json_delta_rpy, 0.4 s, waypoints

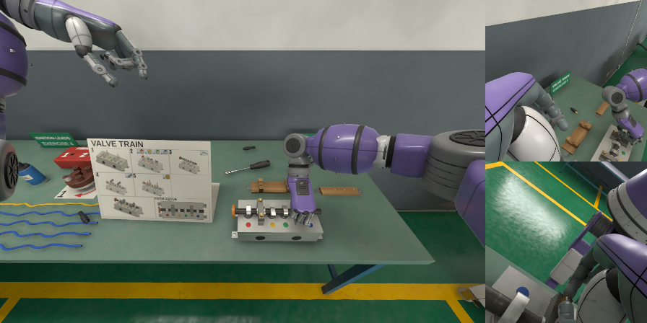R 372 -175 109, -5 0 -100, -100 -1 5, 0, tips 18 36 106, 18 56 108, 7 43 67, -10 41 58. L 461 224 488, -40 -49 -77, -77 64 0, 25, tips 15 -19 125, 15 -75 125, 6 -43 74, -10 -40 66. Base. Head 0 42. Camera 116 0 575, 74 0 -67, 0 -100 0

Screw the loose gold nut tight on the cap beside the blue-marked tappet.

{"right": {"position": {"x": 3.3, "y": -0.2, "z": -0.1}, "rotation": {"roll": -0.1, "pitch": -0.1, "yaw": -46.1}, "grip": 0.01, "thumb": {"thumb_x": 0.8, "thumb_y": 7.5, "thumb_z": -3.5}, "index": {"index_x": 2.1, "index_y": -10.7, "index_z": -6.0}, "middle": {"middle_x": 0.0, "middle_y": 0.0, "middle_z": -2.5}, "ring": {"ring_x": 0.0, "ring_y": 0.5, "ring_z": -1.1}}, "left": {"position": {"x": 0.0, "y": -0.2, "z": 0.2}, "thumb": {"thumb_x": 0.1, "thumb_y": -0.1, "thumb_z": 0.0}, "index": {"index_x": -0.1, "index_y": 0.2, "index_z": 0.0}, "middle": {"middle_x": 0.0, "middle_y": -0.1, "middle_z": 0.2}, "ring": {"ring_x": 0.0, "ring_y": 0.0, "ring_z": 0.1}}, "base": {"forward": 0.0, "left": 0.1, "turn_left": 0.0}, "head": {"pan": -0.1, "tilt": -0.1}}
